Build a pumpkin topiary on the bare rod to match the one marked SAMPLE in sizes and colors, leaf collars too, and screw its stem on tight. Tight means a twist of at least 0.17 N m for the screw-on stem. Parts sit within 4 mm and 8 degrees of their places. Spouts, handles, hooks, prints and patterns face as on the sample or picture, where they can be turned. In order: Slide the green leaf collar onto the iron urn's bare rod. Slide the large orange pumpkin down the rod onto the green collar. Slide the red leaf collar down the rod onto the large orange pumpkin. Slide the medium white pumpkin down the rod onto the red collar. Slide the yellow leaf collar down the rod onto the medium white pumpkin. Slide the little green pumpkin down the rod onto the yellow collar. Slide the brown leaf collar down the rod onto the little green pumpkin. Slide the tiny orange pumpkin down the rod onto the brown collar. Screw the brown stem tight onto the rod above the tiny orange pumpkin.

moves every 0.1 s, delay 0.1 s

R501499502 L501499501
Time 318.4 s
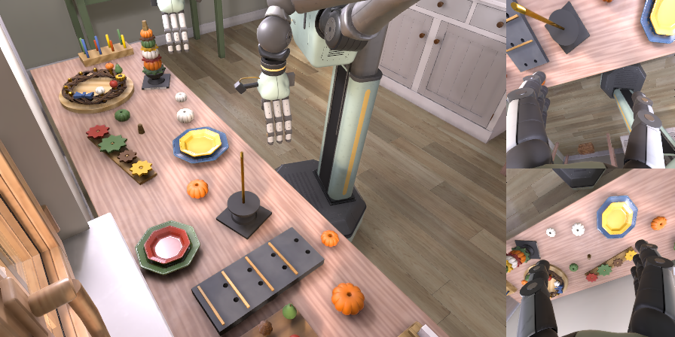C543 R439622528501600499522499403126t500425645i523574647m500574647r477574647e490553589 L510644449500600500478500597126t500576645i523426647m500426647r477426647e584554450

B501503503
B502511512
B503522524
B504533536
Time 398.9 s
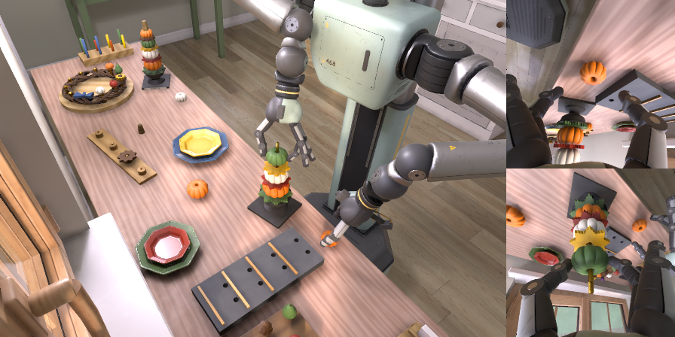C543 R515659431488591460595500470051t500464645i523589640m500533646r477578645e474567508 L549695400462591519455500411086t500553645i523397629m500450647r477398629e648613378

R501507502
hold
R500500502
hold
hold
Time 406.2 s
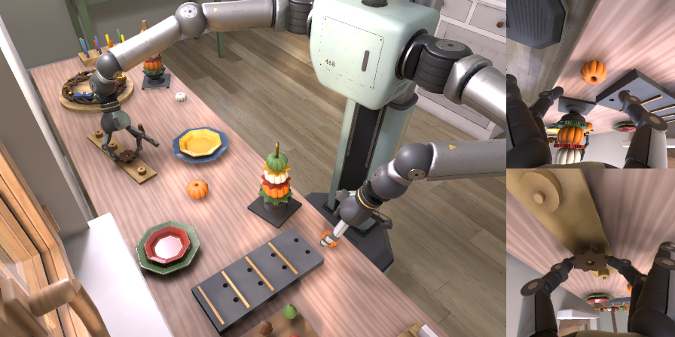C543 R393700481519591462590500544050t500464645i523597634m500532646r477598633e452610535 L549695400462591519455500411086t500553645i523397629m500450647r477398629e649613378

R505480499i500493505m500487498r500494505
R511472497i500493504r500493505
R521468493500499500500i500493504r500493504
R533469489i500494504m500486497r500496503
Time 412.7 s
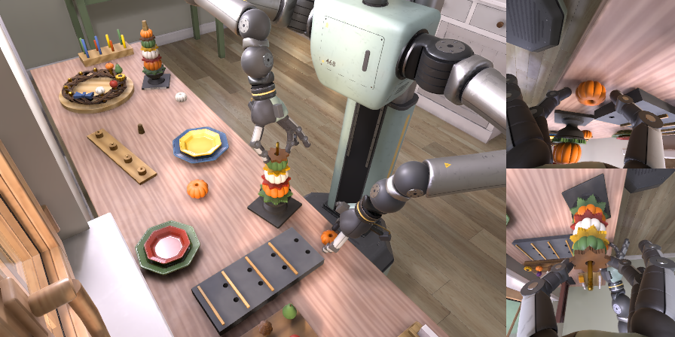C543 R514657431523591465584500555050t500465645i523578645m500532646r477581644e461582521 L550704399462591519455500411059t500540645i523398629m500463646r477397629e648616378

Lt500489500m500511500
R500498502t500499500m500501500 Lt500489500m500504500
Rt500499500m500501500 Lt500499500m500501500
R500497502t500497500m500503500 Lt500498499i500502502m500507498r500502502
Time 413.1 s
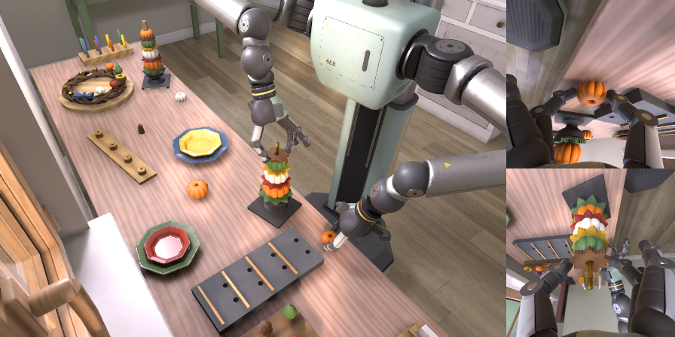C543 R514657431523591465584500555053t500463645i523578645m500534647r477581644e461582521 L550704399462591519455500411043t500532645i523397629m500471647r477397629e648616378

R497495507t500493500i500508496m500507500r500507496 Lt500496499i500506505m500513497r500506505
R492494513t500492500i500516491m500508500r500512492 Lt500493498m500515496
R485493522t500494500i500517490r500516489e494496525 Lt500492498i500506505m500513497r500506505
R478492529500499500500t500497500i500516490m500504500r500513491 L500498501t500490498i500506505m500513497r500506505
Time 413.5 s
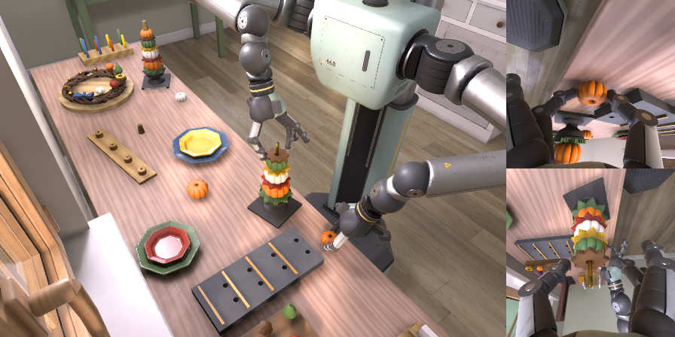C543 R512655433523591465584500555064t500458645i523584642m500539647r477586641e460581524 L550704399462591519455500411042t500532645i523402633m500473646r477401632e648616378

R470496534501496502500i500510493r500510493 L500493501i500506505r500506505
R464503536502494503500i500507494r500506495 L500486501t500491498i500507505r500507505
R460509534503492503500r500503497 L499477502i500506504r500507504
R459514533503491504500i500503497e497506531 L498470503
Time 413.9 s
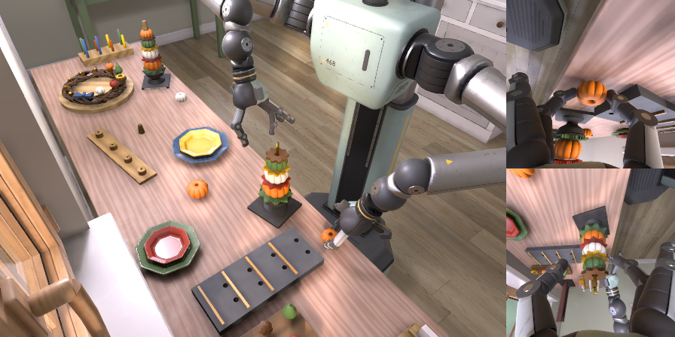C543 R500654447523592467581501559070t500455645i523600632m500543647r477601631e457582541 L550702399462591519455500411041t500532645i523408638m500473646r477408638e649615378

R458515531503491504500e498505528 L496465505i500504502r500506503
R458515531503491504500r500502498e499506525 L493462507i500504502r500507504
R459515531503491504500e499506522 L489460511e487485496
R458515532503491505500r500505496 L484459514i500505502r500506503
